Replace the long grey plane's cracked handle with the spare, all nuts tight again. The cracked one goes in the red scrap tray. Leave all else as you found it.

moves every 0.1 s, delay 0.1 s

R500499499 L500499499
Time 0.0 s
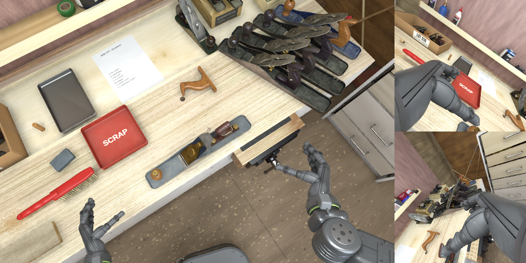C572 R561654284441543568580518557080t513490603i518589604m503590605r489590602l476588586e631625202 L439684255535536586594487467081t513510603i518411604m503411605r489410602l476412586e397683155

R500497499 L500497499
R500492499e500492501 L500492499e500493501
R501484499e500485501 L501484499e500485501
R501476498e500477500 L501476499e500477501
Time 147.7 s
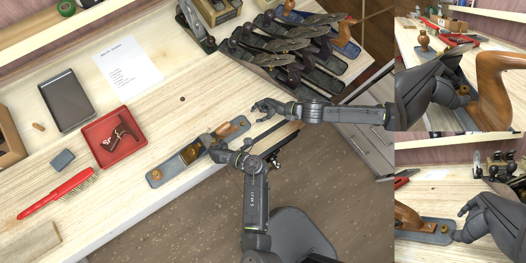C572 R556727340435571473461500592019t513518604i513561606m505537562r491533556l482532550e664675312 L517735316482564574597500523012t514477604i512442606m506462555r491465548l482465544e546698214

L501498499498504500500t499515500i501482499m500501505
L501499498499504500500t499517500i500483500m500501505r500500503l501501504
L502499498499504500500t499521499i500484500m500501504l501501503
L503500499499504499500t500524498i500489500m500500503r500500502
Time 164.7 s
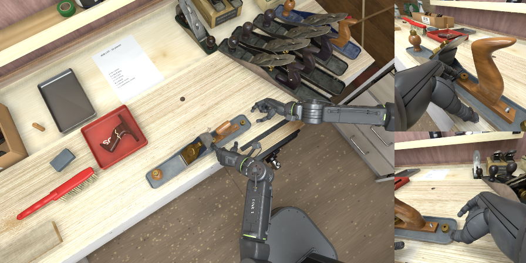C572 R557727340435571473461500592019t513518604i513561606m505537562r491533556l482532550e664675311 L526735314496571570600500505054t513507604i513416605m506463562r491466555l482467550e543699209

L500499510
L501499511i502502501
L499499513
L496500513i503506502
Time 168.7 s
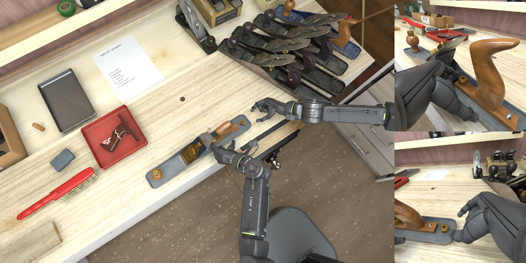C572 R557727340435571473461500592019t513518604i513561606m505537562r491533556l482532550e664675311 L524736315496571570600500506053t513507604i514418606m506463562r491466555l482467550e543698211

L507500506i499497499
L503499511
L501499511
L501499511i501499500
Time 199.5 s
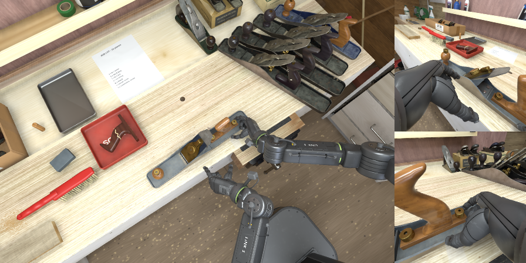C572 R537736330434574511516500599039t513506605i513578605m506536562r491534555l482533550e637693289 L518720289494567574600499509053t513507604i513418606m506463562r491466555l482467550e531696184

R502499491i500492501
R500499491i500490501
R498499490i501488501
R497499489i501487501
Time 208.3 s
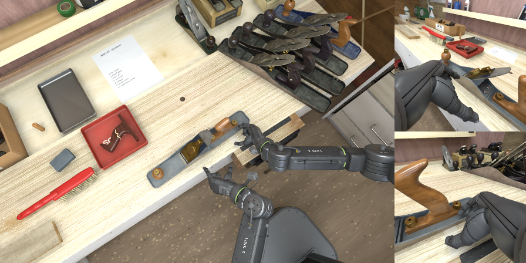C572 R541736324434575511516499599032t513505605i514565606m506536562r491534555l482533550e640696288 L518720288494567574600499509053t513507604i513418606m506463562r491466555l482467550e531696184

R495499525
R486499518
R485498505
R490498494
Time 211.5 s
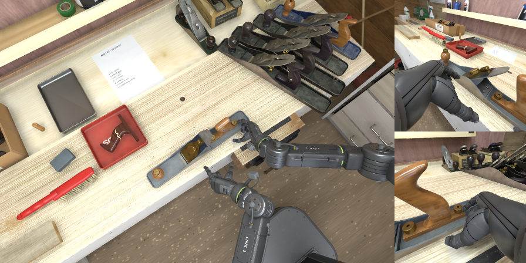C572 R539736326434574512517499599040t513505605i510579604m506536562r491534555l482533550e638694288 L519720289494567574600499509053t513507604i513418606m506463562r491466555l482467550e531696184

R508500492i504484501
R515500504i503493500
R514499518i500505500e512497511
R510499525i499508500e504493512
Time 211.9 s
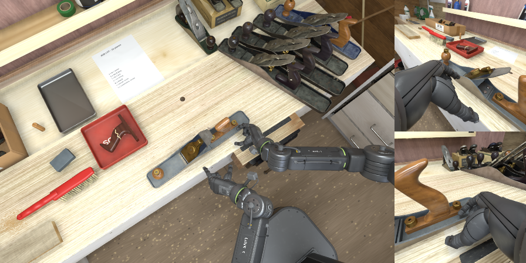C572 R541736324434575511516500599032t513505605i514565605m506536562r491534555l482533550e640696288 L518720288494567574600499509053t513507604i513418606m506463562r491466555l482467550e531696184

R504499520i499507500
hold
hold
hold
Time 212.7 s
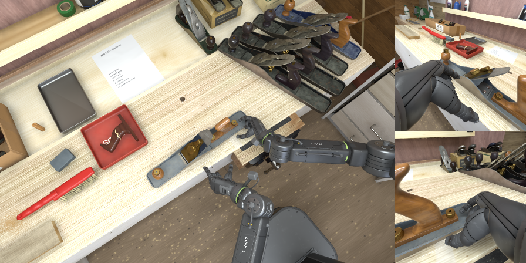C572 R542736331434574511516500599036t513506605i513573605m506536562r491534555l482533550e642694291 L518720289494567574600499509053t513507604i513418606m506463562r491466555l482467550e531696184

R484499505
R486499497
R494499491
R501499488
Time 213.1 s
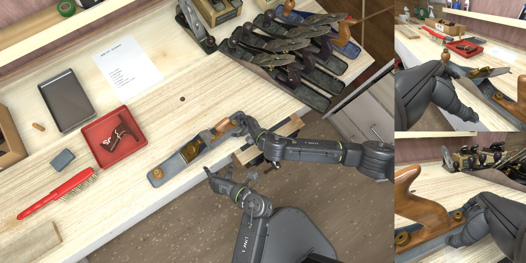C572 R537736331434574511516500599036t513506605i513573605m506536562r491534555l482533550e637693290 L518720289494567574600499509053t513507604i513418606m506463562r491466555l482467550e531696184

R505499490
R505499491i500495500
R503499491
R501499491i500492501
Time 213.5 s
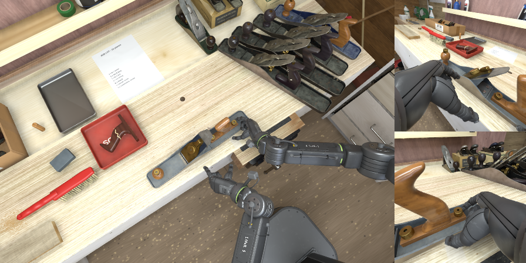C572 R538736329434574511516500599040t513505605i512579605m506536562r491534555l482533550e637694289 L518720289494567574600499509053t513507604i513418606m506463562r491466555l482467550e531696184

R499499490i500490501
R497499490i501488501
R497499488i502486501
R500499484i503485501
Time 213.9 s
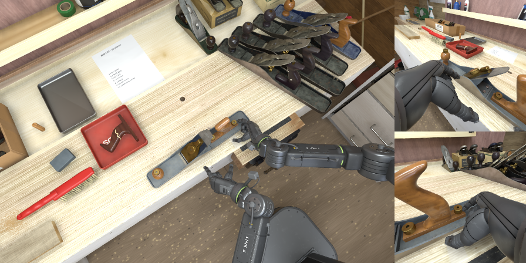C572 R539736327434575512517500599040t513505605i510580604m506536562r491534555l482533550e638695288 L519720289494567574600499509053t513507604i513418606m506463562r491466555l482467550e531696184

R505499487i504484501e507502501
R512499497i504484501
R515500512i501501500
R512500522i499507500
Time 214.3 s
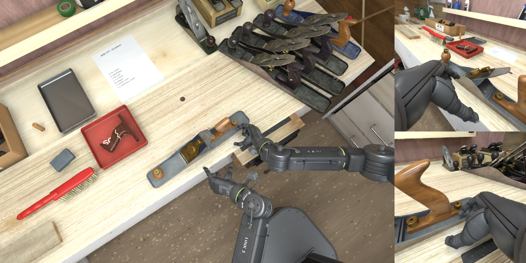C572 R540736324434574511517499599032t513505605i514564605m506536562r491534555l482533550e640696288 L518720288494567574600499509053t513507604i513418606m506463562r491466555l482467550e531696184

R501499525i499508500
R490499522i499505500
R484499512
R486499498
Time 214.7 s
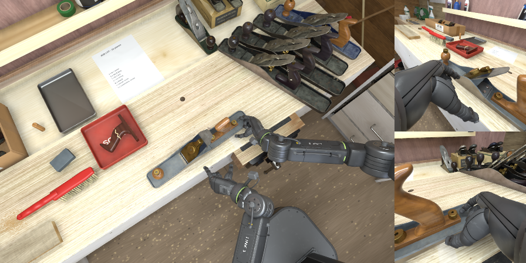C572 R540736332434574511516500599036t513506605i513573605m506536562r491534555l482533550e640694290 L518720289494567574600499509053t513507604i513418606m506463562r491466555l482467550e531696184

R493498491
R501498488
R505499490
R505500491
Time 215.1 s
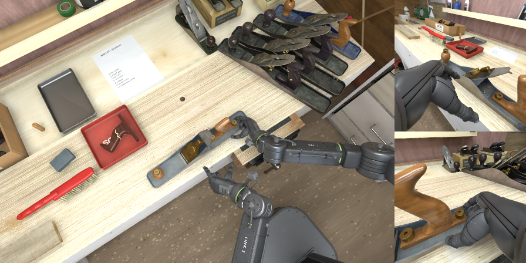C572 R537736330434574511516500599039t513506605i512578605m506536562r491534555l482533550e636693289 L518720289494567574600499509053t513507604i513418606m506463562r491466555l482467550e531696184

R503499491i500493501
R502499490i501492501
R500499490i501490501
R497499490i501488501e496499499
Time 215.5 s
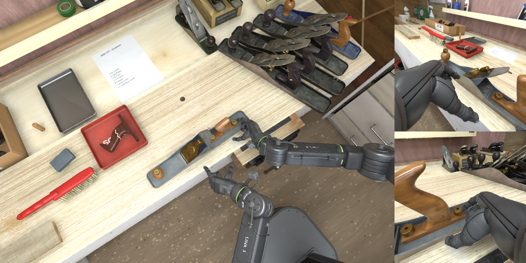C572 R539736328434574511517500599040t513505605i512580605m506536562r491534555l482533550e638694288 L518720289494567574600499509053t513507604i513418606m506463562r491466555l482467550e531696184

R497499488i501486500e497499499
R499499484i502485500
R505500487i504485500
R512500497i504486500
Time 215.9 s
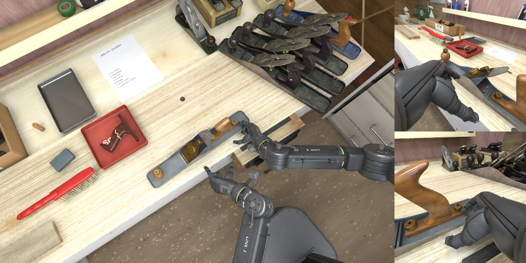C572 R539736325434574512517500598038t513505605i510576604m506536562r491534555l482533550e638695288 L519720289494567574600500509053t513507604i513418606m506463562r491466555l482467550e531696184

R516500512i501503501
R512499523i499508501
R501499525
R489499522
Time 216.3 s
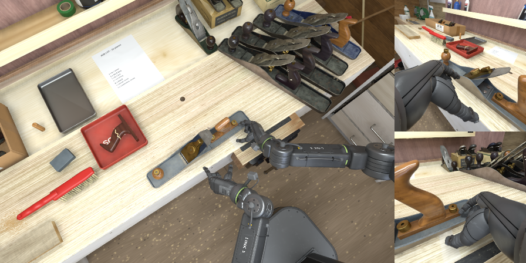C572 R542736328434574511516500599035t513506605i513571606m506536562r491534555l482533550e642695289 L518720289494567574600499509053t513507604i513418606m506463562r491466555l482467550e531696184

R484499511
R486498499
R494498491
R501498489e500501500
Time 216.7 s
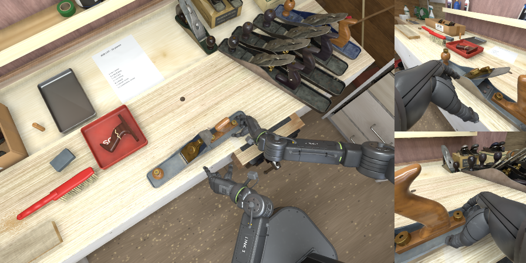C572 R537736331434574511516500599036t513506605i513573606m506536562r491534555l482533550e637693289 L518720289494567574600499509053t513507604i513418606m506463562r491466555l482467550e531696184

R504499489i500499500e503501501
R505500491
R503499491i500494500
R501499491i500492501
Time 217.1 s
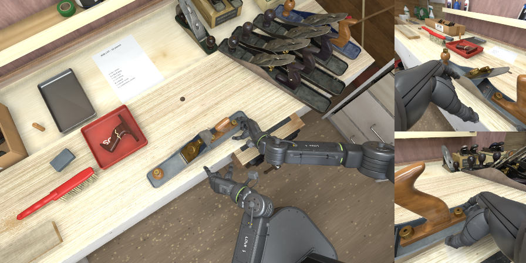C572 R538736329434574511516500599040t513505605i512579605m506536562r491534555l482533550e637693289 L518720289494567574600499509053t513507604i513418606m506463562r491466555l482467550e531696184

R499499490i501490501
R497499490i501489501
R497499487i502487501
R500499483i503486501
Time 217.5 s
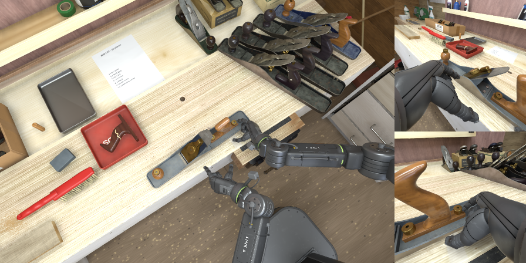C572 R539736327434574512517499599040t513505605i510580604m506536562r491534555l482533550e638694289 L519720289494567574600499509053t513507604i513418606m506463562r491466555l482467550e531696184

R505500487i504485501
R512500497i504484501
R515500512i501500500
R512500522i499507500
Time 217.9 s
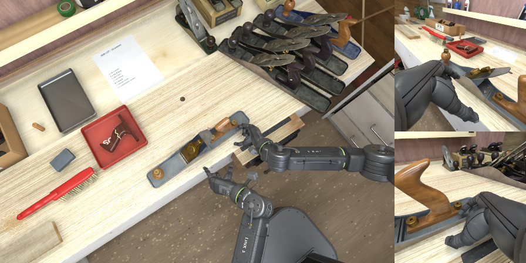C572 R540736324434574511516499599032t513505605i514565605m506536562r491534555l482533550e640696288 L518720288494567574600499509053t513507604i513418606m506463562r491466555l482467550e531696184

R506499523
hold
hold
Ri500501500
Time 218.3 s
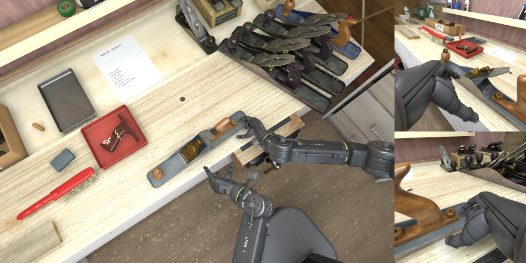C572 R542736330434574511516500599036t513506605i513572605m506536562r491534555l482533550e642695290 L518720289494567574600499509053t513507604i513418606m506463562r491466555l482467550e531696184

hold
hold
R495499502
R490499503
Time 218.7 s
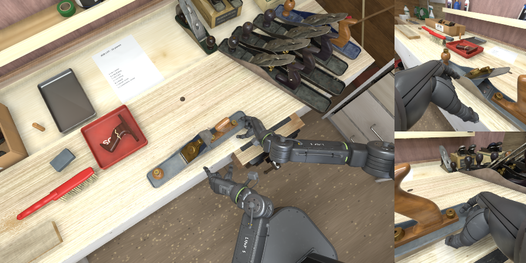C572 R542736330434574511516500599036t513505605i513573605m506536562r491534555l482533550e642695290 L518720289494567574600499509053t513507604i513418606m506463562r491466555l482467550e531696184

R488499499
R490499492
R495499488
R499499487e498500498
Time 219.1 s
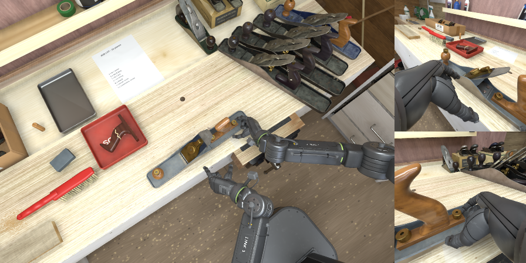C572 R538736330434574511516500599037t513505605i513575605m506536562r491534555l482533550e638694289 L518720289494567574600499509053t513507604i513418606m506463562r491466555l482467550e531696184

R499499488
R497500488i501493501
R497499485i501490501
R500499483i501487501
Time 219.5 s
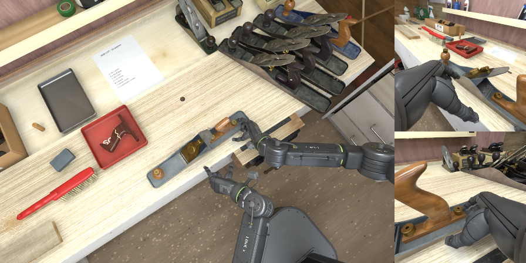C572 R538736327434574512517499599041t513505605i512583604m506536562r491534555l482533550e637694289 L519720289494567574600499509053t513507604i513418606m506463562r491466555l482467550e531696184

R508499491i502484502
R514500505i503483501
R508500518i503487501
R499500524i500501500
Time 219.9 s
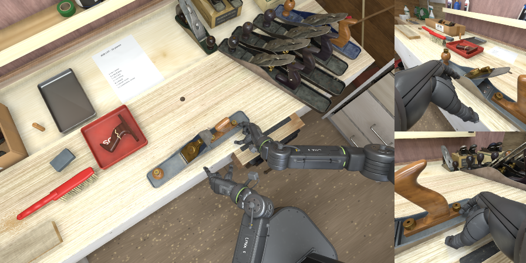C572 R540736325434574511517499599034t513505605i513567605m506536562r491534555l482533550e640695288 L518720288494567574600499509053t513507604i513418606m506463562r491466555l482467550e531696184

R492499514i500506500
R491498501i500510500
R494499491i500508500
R497499488i501505500e498500499
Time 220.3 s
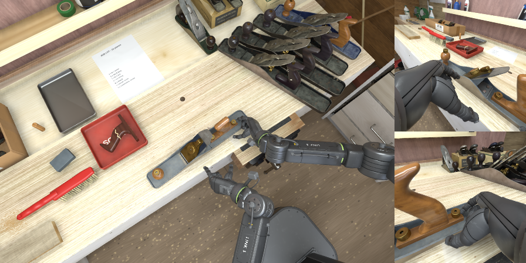C572 R539736330434574511517500599036t513506605i512573605m506536562r491534555l482533550e638694289 L518720289494567574600499509053t513507604i513418606m506463562r491466555l482467550e531696184

R497499488
R497500489
R497499486i502495501
R500499484i502491502
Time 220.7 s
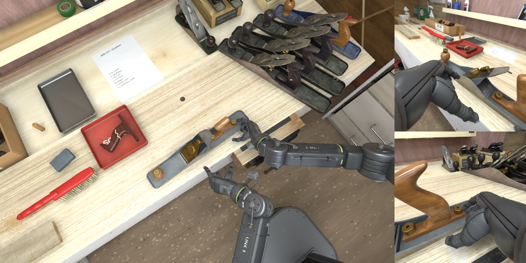C572 R538736327434574512517499599041t513505605i511582604m506536562r491534555l482533550e637694289 L518720289494567574600499509053t513507604i513418606m506463562r491466555l482467550e531696184

R509499492i503488502
R515500505i503485502
R509500518
R499499523i500499500
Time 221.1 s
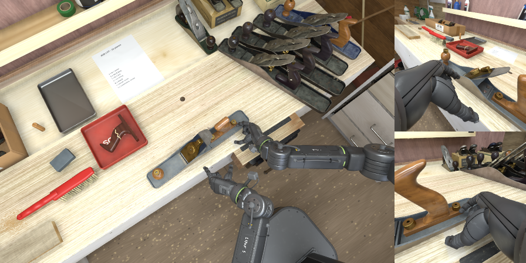C572 R540736326434574511516499599035t513505605i514571606m506536562r491534555l482533550e640695288 L518720288494567574600499509053t513507604i513418606m506463562r491466555l482467550e531696184

R492499514i499503500
R491499500
R495499490i499502500
R498499487e498500498
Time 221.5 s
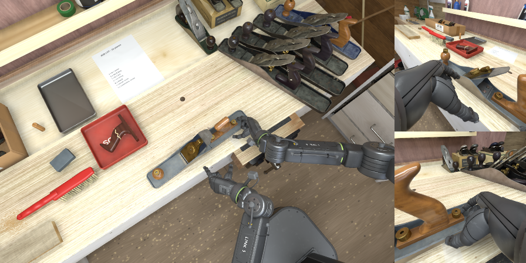C572 R538736330434574511517500599037t513506605i512574606m506536562r491534555l482533550e638694289 L518720289494567574600499509053t513507604i513418606m506463562r491466555l482467550e531696184

R498499488i501498500
R497499489i502494500
R498499485i502492501
R500499483i502489501
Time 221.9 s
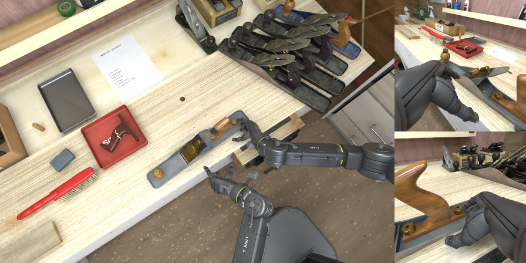C572 R538736327434575512517499599041t513505605i511581604m506536562r491534555l482533550e637694289 L518720289494567574600499509053t513507604i513418606m506463562r491466555l482467550e531696184

R508499492i503487501
R514499505i503484501
R510500519i501495501
R500500524i500502501
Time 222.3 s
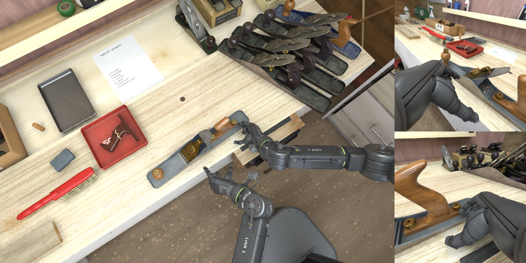C572 R540736326434574511516499599034t513505605i513568605m506536562r491534555l482533550e640695288 L518720288494567574600499509053t513507604i513418606m506463562r491466555l482467550e531696184

R492499514i499505500
R491499500
R495499490e494498498
R498499487
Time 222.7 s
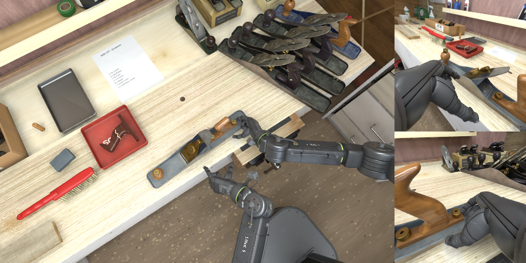C572 R538736330434574511517500599037t513506605i512574605m506536562r491534555l482533550e638694289 L518720289494567574600499509053t513507604i513418606m506463562r491466555l482467550e531696184

R498499488
R497499489i502494501
R498499485i502492501
R500499483i502489502
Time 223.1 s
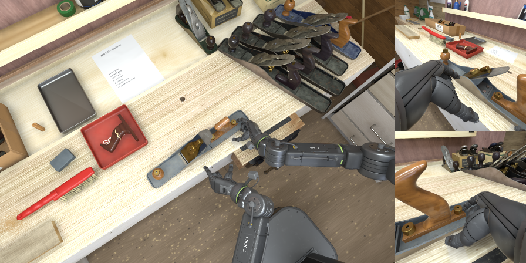C572 R538736327434574512517499599041t513505605i511582604m506536562r491534555l482533550e637694289 L518720289494567574600499509053t513507604i513418606m506463562r491466555l482467550e531696184

R509499491i503486502
R515499505i503484502
R510500519i502493500
R499500524i499502500
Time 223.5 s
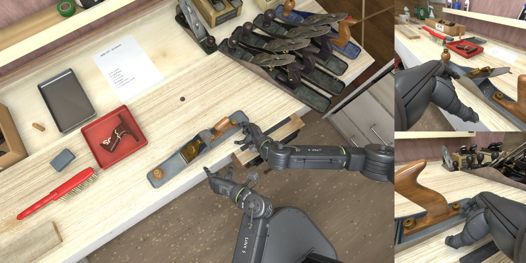C572 R541736325434574511516499599034t513505605i514568606m506536562r491534555l482533550e640695288 L518720288494567574600499509053t513507604i513418606m506463562r491466555l482467550e531696184

R492499514i499505500
R491499500
R495499490e494498498
R498499487i500500499
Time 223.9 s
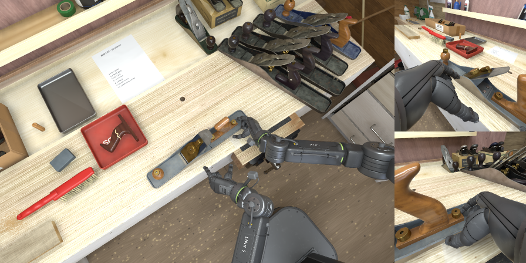C572 R539736330434574511516500599037t513506605i512574606m506536562r491534555l482533550e638694289 L518720289494567574600499509053t513507604i513418606m506463562r491466555l482467550e531696184

R498499488
R497499489i502495500
R497499486i502493501
R500499485i503490502
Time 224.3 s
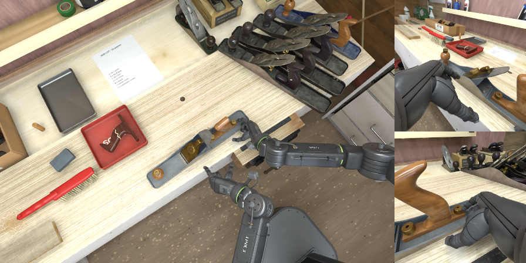C572 R538736327434574512517500599040t513505605i511580604m506536562r491534555l482533550e637694289 L518720289494567574600499509053t513507604i513418606m506463562r491466555l482467550e531696184

R508499499i503487502
R515499517i503485502
R514499521i503488501
R510499515i500501500
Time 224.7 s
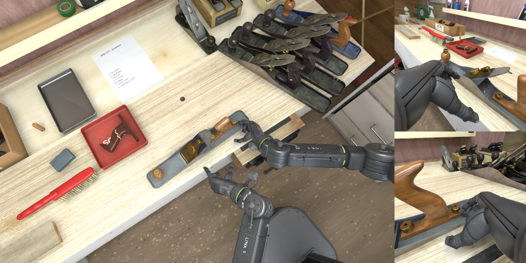C572 R541736328434574511517500599035t513505605i514569606m506536562r491534555l482533550e639695289 L518720288494567574600499509053t513507604i513418606m506463562r491466555l482467550e531696184

Ri499505500
R503499501
hold
hold
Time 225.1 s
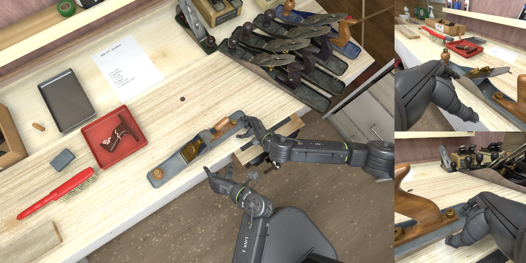C572 R542736331434574511516500599036t513506605i513572606m506536562r491534555l482533550e641694290 L518720289494567574600499509053t513507604i513418606m506463562r491466555l482467550e531696184

R495499503
R489500505500499500500
R487499500
R490499492
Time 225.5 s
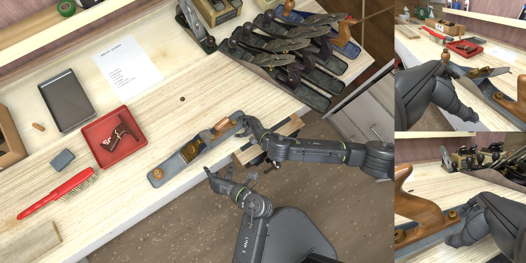C572 R540736332434574511516500599036t513506605i513573606m506536562r491534555l482533550e640694290 L518720289494567574600499509053t513507604i513418606m506463562r491466555l482467550e531696184

R495499488e495499498
R499499487
R499499488
R497499489i501493500
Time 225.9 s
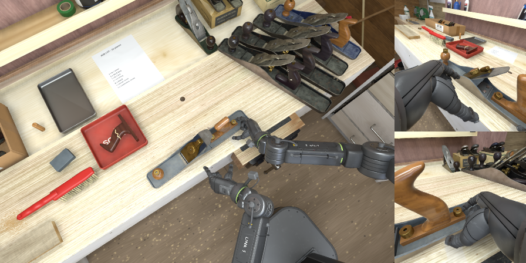C572 R538736329434574511516500599040t513506605i512580605m506536562r491534555l482533550e637693289 L518720289494567574600499509053t513507604i513418606m506463562r491466555l482467550e531696184

R497499485i501490500
R501499483i501487501
R509498491i501483502
R515498504i502480502
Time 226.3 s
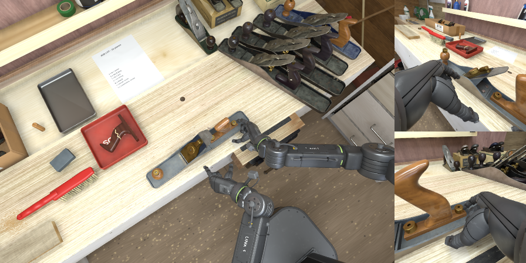C572 R538736326434575511516500599042t513505605i511583604m506536562r491534555l482533550e638694288 L518720289494567574600499509053t513507604i513418606m506463562r491466555l482467550e531696184

R508499517i503483501
R499500524i501498500
R491500514i500506500
R490499501i500510500
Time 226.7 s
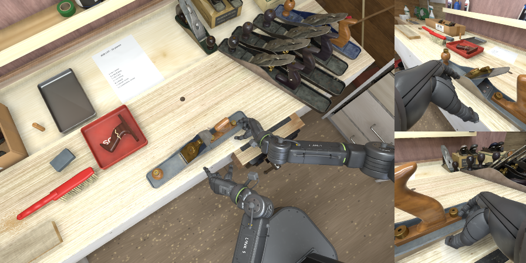C572 R540736330434574511516500599032t513506605i513565605m506536562r491534555l482533550e640694290 L518720288494567574600499509053t513507604i513418606m506463562r491466555l482467550e531696184

R494499491i500508500e494498498
R498498488e499500499
R499498488e499500499
R498499489
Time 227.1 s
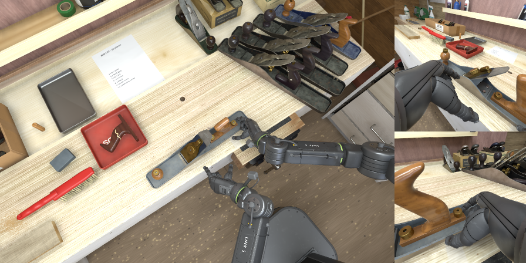C572 R538736329434574511516500599039t513506605i512578605m506536562r491534555l482533550e637693289 L518720289494567574600499509053t513507604i513418606m506463562r491466555l482467550e531696184

R498499486i501494501
R501499484i501490501
R510499492i502486502
R516499504i502482502
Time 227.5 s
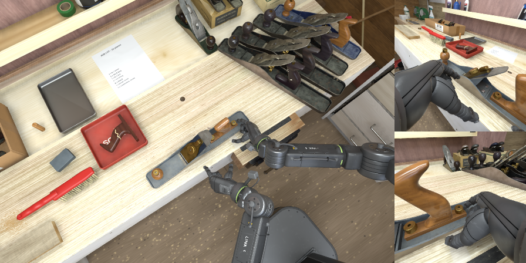C572 R538736326434575511516500599042t513505605i511585603m506536562r491534555l482533550e637694288 L518720289494567574600499509053t513507604i513418606m506463562r491466555l482467550e531696184

R509499517i502484502
R499500523i501495500
R491500514i500503500
R491500500i499505500
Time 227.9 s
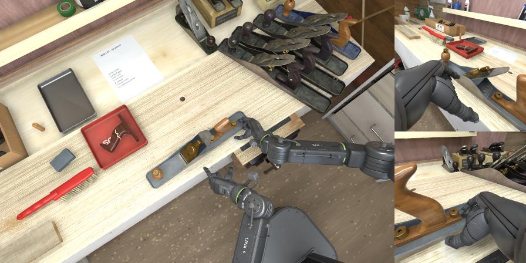C572 R540736330434574510515500599034t513506605i513568606m506536562r491534555l482533550e640694290 L518720288494567574600499509053t513507604i513418606m506463562r491466555l482467550e531696184

R495499491i499505500
R499498488
R499498488
R498499489i501497500e497499499
